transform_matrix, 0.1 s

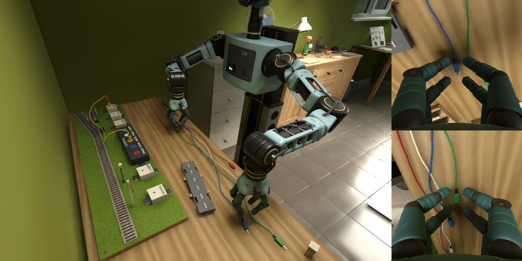R 434 -31 67, -1 0 -100, 99 -12 -1, 18, tips 19 -17 131, 19 17 131, -19 17 131, -19 -17 131. L 468 515 71, 0 0 -100, -89 46 0, 18, tips 19 17 131, 19 -17 131, -19 -17 131, -19 17 131. Base. Camera 818 783 605, -43 -72 -55, -87 50 3
right matrix: 0.116 0.993 -0.006 0.434 0.993 -0.116 0.000 -0.031 0.000 -0.006 -1.000 0.067; gripper: 0.018; thumb: 0.019 -0.017 0.131; index: 0.019 0.017 0.131; middle: -0.019 0.017 0.131; ring: -0.019 -0.017 0.131
left matrix: -0.463 -0.886 -0.002 0.468 -0.886 0.463 0.002 0.515 -0.001 0.003 -1.000 0.071; gripper: 0.018; thumb: 0.019 0.017 0.131; index: 0.019 -0.017 0.131; middle: -0.019 -0.017 0.131; ring: -0.019 0.017 0.131
base: 0.000 0.000 0.000

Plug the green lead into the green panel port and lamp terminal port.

right matrix: 0.116 0.993 -0.006 0.435 0.993 -0.116 0.000 -0.031 -0.001 -0.006 -1.000 0.072; ring: -0.019 -0.018 0.131
left matrix: -0.447 -0.894 -0.003 0.465 -0.894 0.447 0.001 0.521 0.000 0.004 -1.000 0.103; middle: -0.019 -0.018 0.131
